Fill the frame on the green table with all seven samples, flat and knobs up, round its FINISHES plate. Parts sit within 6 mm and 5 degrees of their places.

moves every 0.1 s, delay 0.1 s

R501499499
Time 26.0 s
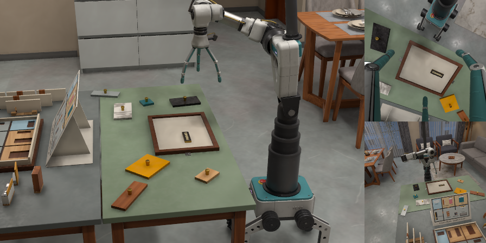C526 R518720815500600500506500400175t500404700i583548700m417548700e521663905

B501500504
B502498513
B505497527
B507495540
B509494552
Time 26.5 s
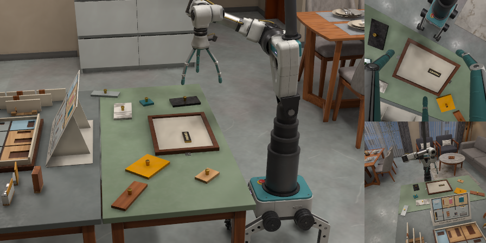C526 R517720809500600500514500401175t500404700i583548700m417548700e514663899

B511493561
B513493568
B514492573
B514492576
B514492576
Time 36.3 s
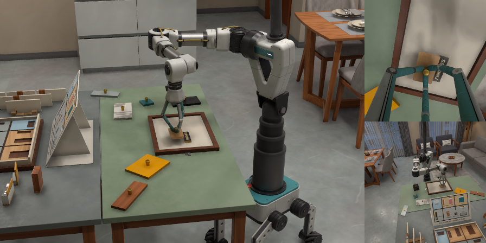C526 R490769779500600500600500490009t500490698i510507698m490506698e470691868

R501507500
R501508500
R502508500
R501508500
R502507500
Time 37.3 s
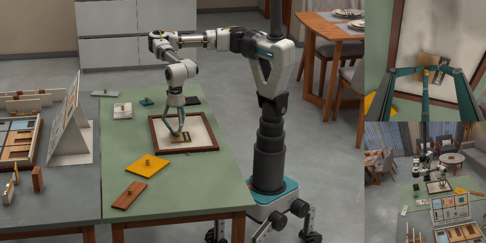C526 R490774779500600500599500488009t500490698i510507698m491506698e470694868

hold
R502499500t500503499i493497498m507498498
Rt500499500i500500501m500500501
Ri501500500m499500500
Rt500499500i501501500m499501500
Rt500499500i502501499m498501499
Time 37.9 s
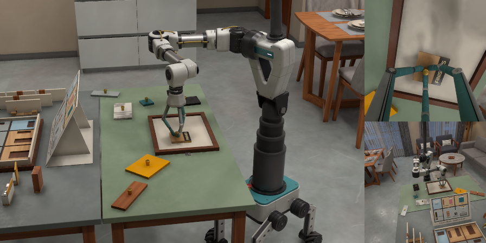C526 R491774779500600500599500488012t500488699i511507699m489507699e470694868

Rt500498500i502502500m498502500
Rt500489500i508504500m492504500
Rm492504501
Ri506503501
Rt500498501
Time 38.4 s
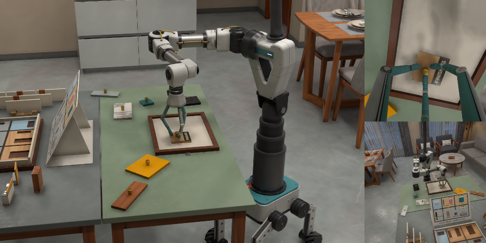C526 R491774779500600500599500488033t500477699i520512699m480512699e470694868

R501494500
R501484500
R497474505
R489465514500502500500
R478467527500503500500m499500500
R466475540500505500500e503489548
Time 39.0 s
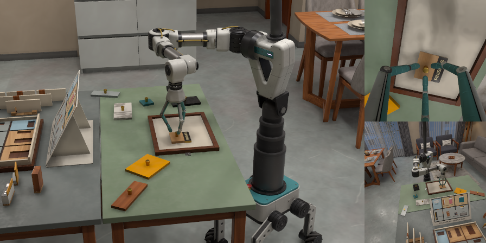C526 R489766781500600500599500487034t500476700i520512700m480512699e470690873

R459487549500506500500e506494556
R455494554500507500500
R454497556500508500500
R453499556501508501500
R453499556501508501500
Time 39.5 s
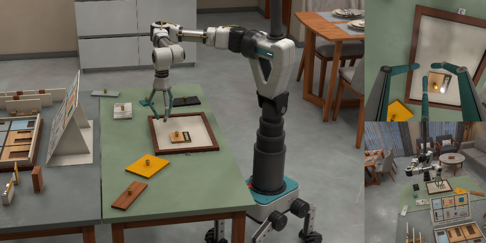C526 R471762800500600499598499479035t500476700i520512700m479512699e473690895

R453499555501507501500
R453498555500507500500
R453498556500507500500e517501541
R453498556500508500500
R453499556501508501500
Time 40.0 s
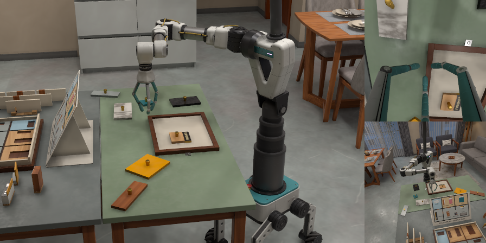C526 R452762822501600499595499469035t500476700i520512700m479512699e479691912

R453498556501508501500
R453499556501508501500
R454500555500507501500
R456502552500507501500
R463507544500506501500
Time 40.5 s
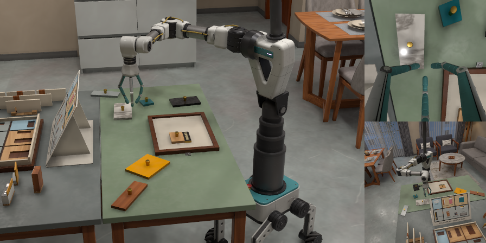C526 R432762844500600499591500459035t500476700i520512700m479512699e484692922

R472513533
R483514521
hold
hold
hold
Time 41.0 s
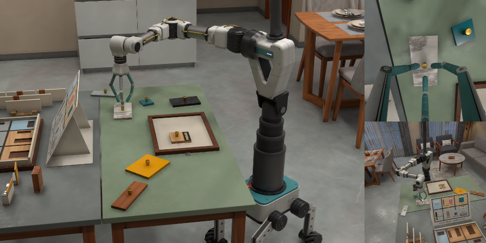C526 R422767855500600499589500455035t500476700i520512700m479512699e486693924

hold
R501509499501500500500e498499497
R501518499
R501524498
R501523498
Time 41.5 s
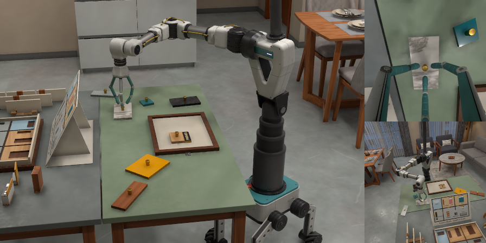C526 R422771855500600500589500455035t500476700i520512700m479512699e485694923

R501516500
R501508500500500500500
hold
hold
hold
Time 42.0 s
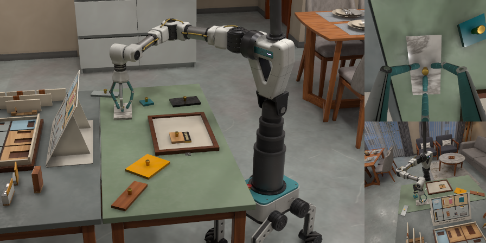C526 R422776855500600500589500455035t500476700i520512700m479512699e485695922

Rt500504500i497498500m503499500
Rt500509500i492495500m507496500
Rt500503500i498499500m502499500
Rt500506498i493496498m507496498
Rt500503500i498499500m502499500
Rt500504500i496498500m503498500
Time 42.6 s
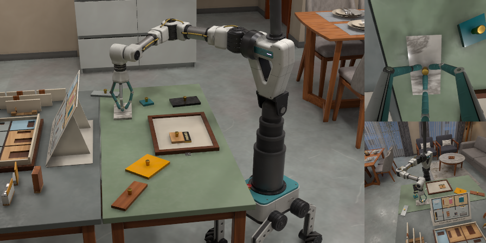C526 R422776855500600500589500455017t500485699i513507699m487508698e485695922

Rt500503501i497499501m502499501
Rt500501500i499500500m499500500
Rt500505498i495497498m505497498
Rt500509497i490494496m510494496
R502497500t500506498i493495497m508496498
R502489499t500506498i492495497m507496498
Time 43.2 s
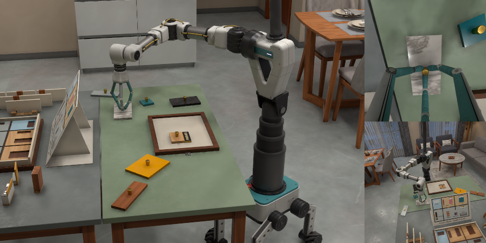C526 R422776855500600500589500455010t500489699i510506699m489506698e485695922

R503479499t500507498i491494497m508496498
R507466494m508495497
R514458488t500508498i489493496m510494496
R528460477t500508497i489493495
R539469467500499500500i490493495
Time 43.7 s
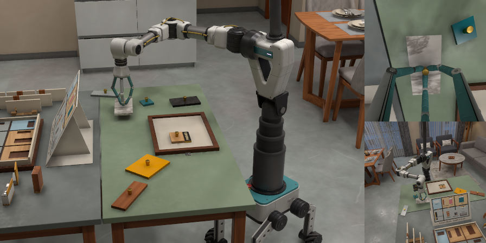C526 R425765852500600500589500455010t500489699i510506699m489506699e485693923

R549481460t500506498i492494497m508496497e497494495
R552490457500498500500t500505498i493495497m507497497
R554494455
R555497455
R555497455500499499500t500506498i492495496m507496497
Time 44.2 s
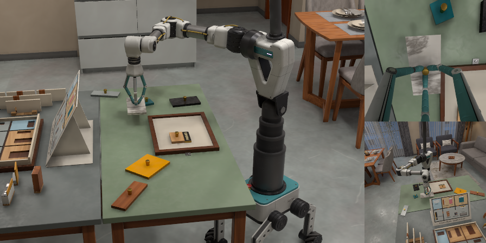C526 R445761835499600500590501457010t500489699i510506699m490506699e483691919

R555497455500498499500t500507498i490494496m509495497e488498478
R555497455i490493495m509494496e487495474
R554498455t500508498m510494496
R551503458
R546509463499499500500t500507497i491494496m509495496
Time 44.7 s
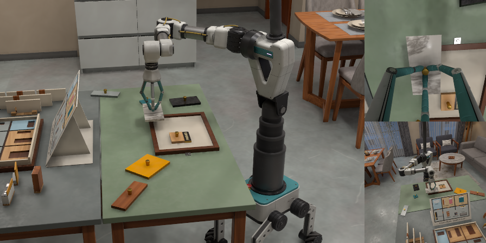C526 R466762818500600501591500458010t500489699i510506699m490506699e478690908

R534515473t500506498i492494497m508496497
R523518483t500505498i493495497m507496497
R512513491t500506498i492494497m508496497
R506507496i491494496
hold
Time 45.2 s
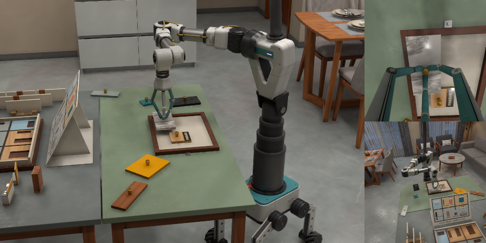C526 R475768811500600500591500459010t500489699i510506699m490506699e475692902

hold
hold
R501498501500500499500
R501500501501501498500
R501502501
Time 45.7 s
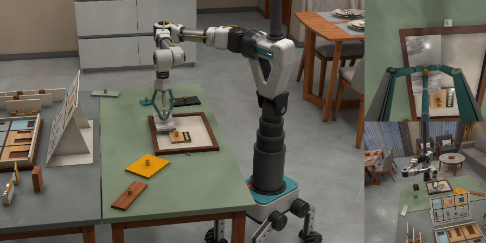C526 R475769811501600500591499459010t500489699i510506699m490506699e475693902

R501504501
R502506500
R502507500
R502507500
R501505500
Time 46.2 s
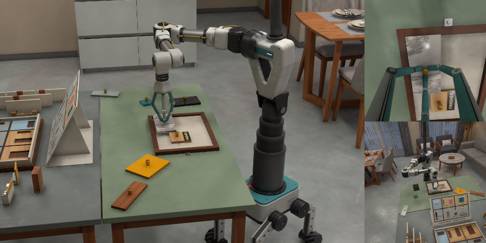C526 R475772811502600501591499458010t500489699i510506699m490506699e475694902

R499503500
R497501501
R497499501
hold
hold
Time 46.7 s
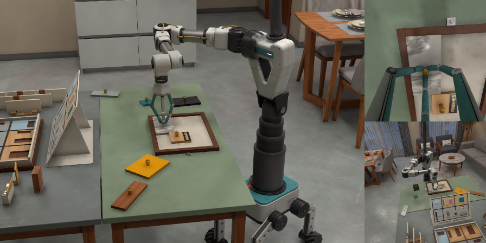C526 R474774811502600501591499458010t500489699i510506699m490506699e475695902

Rm508494496
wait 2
R501499500t500503499i496497498m504497498
Rt500501500i501500500m500500501
Rt500499500m499501500
Rt500498500i501501500m499501500
Rt500497500i502501500m498501500
Rt500497500i502501500m498501500
Rt500491500i507504500m493504500
Rt500491500i508504500m493504500
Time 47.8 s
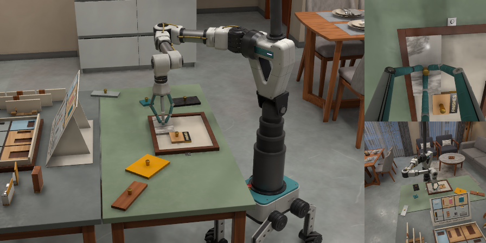C526 R474774811502600501591499458021t500484699i514509699m485509699e475695902

Rt500493500
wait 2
Rm499500500
R502494500t500499500
R502485500
R500475506e503488508
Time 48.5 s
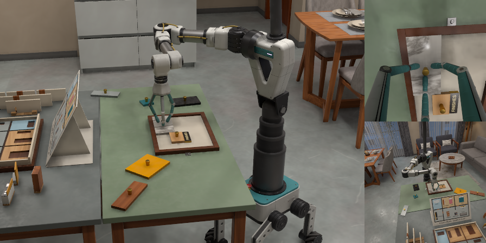C526 R474773811502600501591499458035t500476699i520512699m479512699e475694902

R496466516
R491467530500502500500
R486475546500503500500
R482485558500504500500
R480493564500505501500
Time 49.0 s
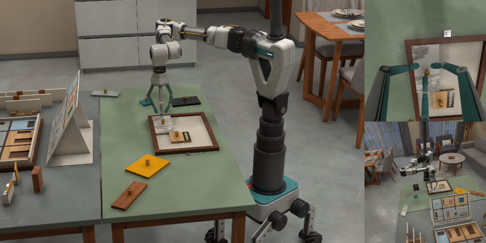C526 R471763821502600500590499456035t500476699i520512699m479512699e480691914

R480497567500505501500
R480498567500505501500
R480498567500505501500
R480498567501505501500
R480499567501505501500
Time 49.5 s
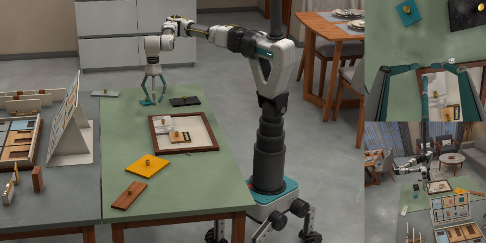C526 R462762847501600499587499451035t500476699i520512699m479512699e495693936

R479499567501505501500
R480500566500505501500
R482503563500505501500e534504529
R485507553e528504522
R489513539501503500500e519504515
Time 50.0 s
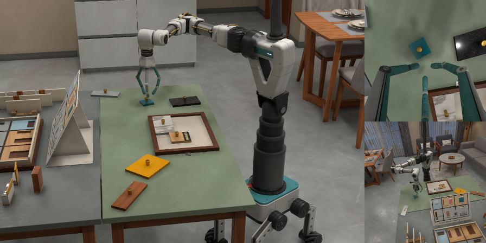C526 R453763873500600499583500445035t500476699i520512699m479512699e509694949

R493513524e511503509
hold
hold
hold
hold
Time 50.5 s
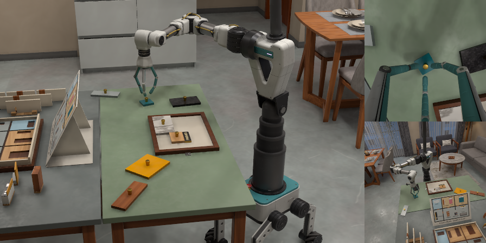C526 R450767882500600500582500443035t500476699i520512699m479512699e511695951

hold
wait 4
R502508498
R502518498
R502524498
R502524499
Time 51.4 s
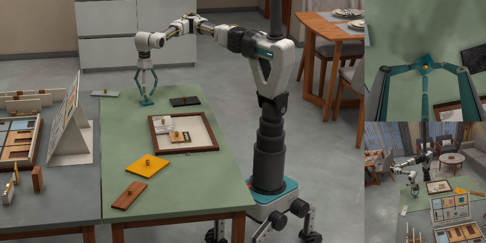C526 R450771881500600500582500443035t500476699i520512699m479512699e511695950

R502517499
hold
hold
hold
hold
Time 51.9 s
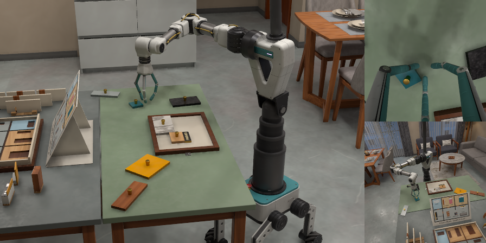C526 R450776881500600500582500443035t500476699i520512699m479512699e511695950

hold
hold
R501489500
R499480499
R488473494
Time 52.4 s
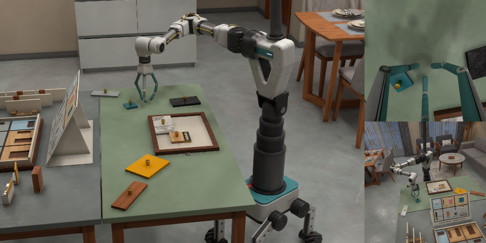C526 R450774881500600500582500443035t500476699i520512699m479512699e511695950

R475473488
R461480481
R453488478500500501500
R456494479
R465496483
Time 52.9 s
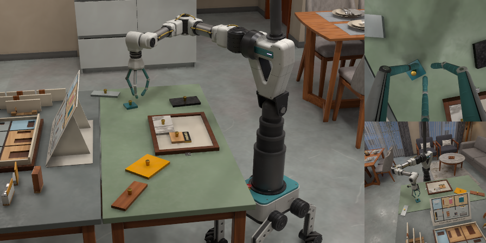C526 R436767874500600500582500443035t500476699i520512699m479512699e500694941

R479497489
R490498495
hold
hold
hold
hold
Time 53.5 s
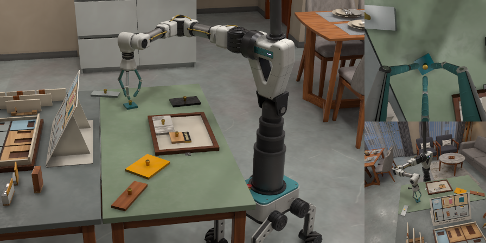C526 R430767872499600500582500443035t500476699i520512699m479512699e496694937

R501508499
R501518498
R501525498500500499500
R501525499
R501517500
hold
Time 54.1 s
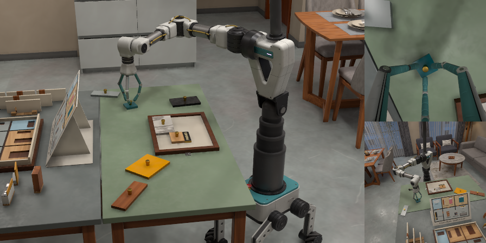C526 R430774871500600500582500443035t500476699i520512699m479512699e495695936

R502502500
hold
hold
hold
Rt500505500i495497500m505498500
Rt500510500i490494500m509495500
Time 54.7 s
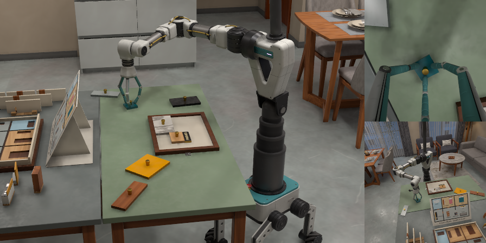C526 R430776871500600500582500443033t500477699i520511699m480511699e495695936

Rt500511500m510495500
Rt500503500i496498499m504498499
Rt500507498i491495497m509495497
Rt500509497i488493495m511493496
R501493500t500510497i487493495m512493496
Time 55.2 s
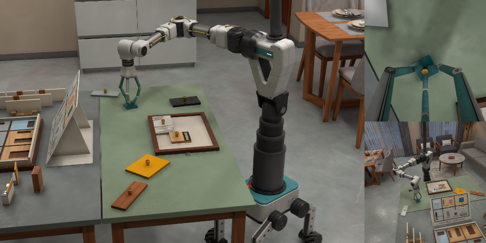C526 R430776871500600500582500443010t500488698i510506699m490506698e495695936

R502484500t500508497
R505472496
R511461489
R521460477500502500500i488493495
R533468464500504500500
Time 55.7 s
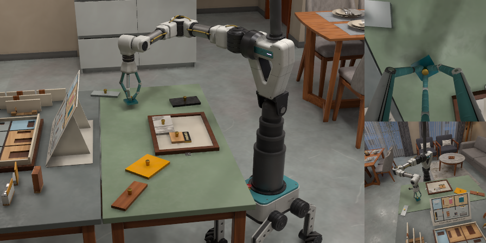C526 R432766869500600500582500443009t500488698i509506698m491506698e496694937

R543480454500505500500e492494493
R548490449500506500500
R549495447500506500500
R550498446500506500500
R550499446500506500500
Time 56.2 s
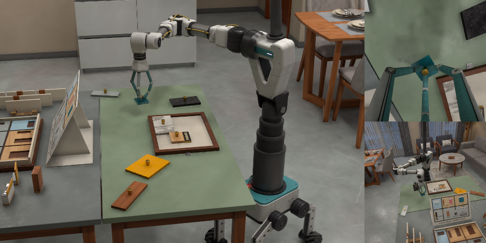C526 R450762850499600500577500436009t500488698i509506698m491506698e491692932

R551498446500506500500e481496476
R551498446499507499500e480496472
R550498446499507499500e478495466
R550498446499507499500m512493495e478495463
R550499446500506500500e476495456
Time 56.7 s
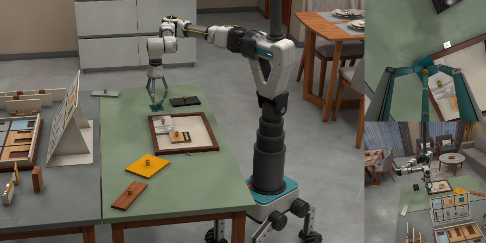C526 R470762828500600500571500430009t500488698i509506698m491506698e483691919

R551499446500506500500e477494454
R551499446500506500500
R549501448499506500500
R547506451499506500500
R538513460
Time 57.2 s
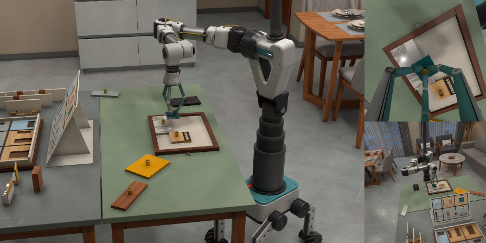C526 R489762807499600500565501424009t500488698i509506698m491506698e474689897

R527519471
R516518484
R509512492
R504505497
hold
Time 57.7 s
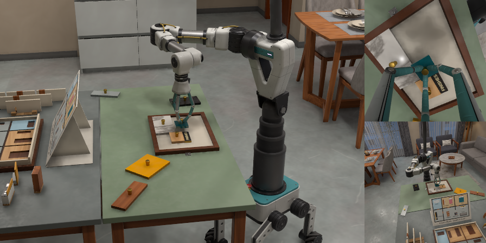C526 R496768800499600500563500423009t500488698i509506698m491506698e472692888

hold
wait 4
R502499501
hold
hold
hold
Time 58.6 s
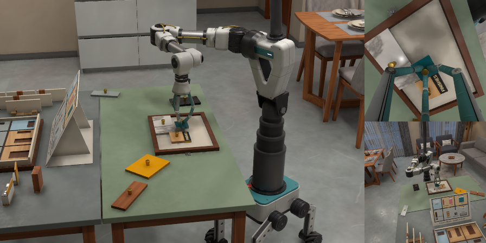C526 R496769800499600499563500423009t500488698i509506698m491506698e472692889

hold
R500500499500502498500
R500501498499503497500
R499504498
R500506499
R501507499
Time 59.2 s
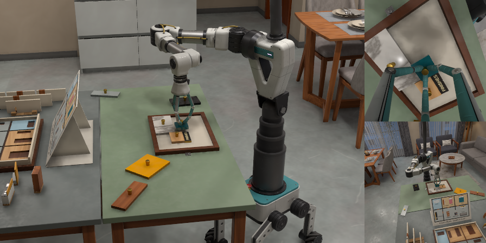C526 R496770800502600499561498421009t500488698i509506698m491506698e472693889

R502508500
R502508500
R501507499
R499505497
R497502494e499499499
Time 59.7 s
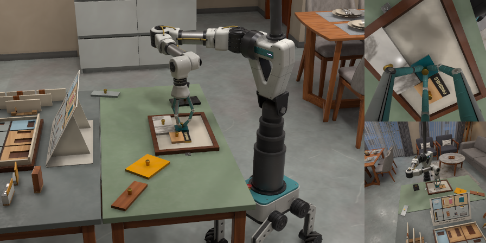C526 R496774799502600499561498421009t500488698i509506698m491506698e472695889

R498501495
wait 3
Rt500505499i491494497m509495497
Rt500502500i497498499m503498499
Rt500499500i501500500m499500500
Ri501501500m499501500
Rt500498500i501501500m498501500
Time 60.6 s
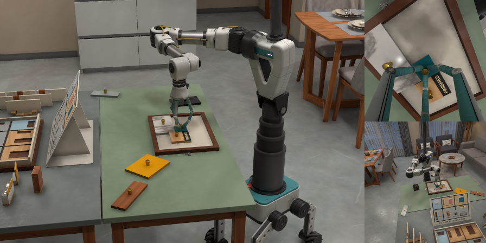C526 R495774798502600499561498421013t500486698i511507699m489507699e472694888

Rt500498500i502501500m498501500
Rt500494500i506503500m494503500
Rt500492500i508505500m492505500
Rt500493501m493504501
Ri504502501
R501497500m498501501
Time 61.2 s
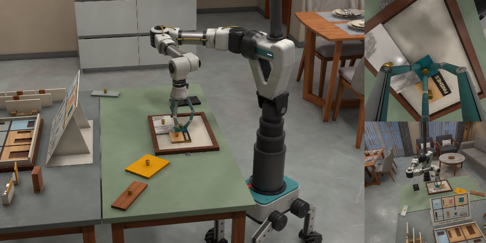C526 R495774798502600499561498421033t500477699i519511699m481511699e472694888

R501489500t500499500
R499479501
R493469509
R483464520m499500500
R471470534
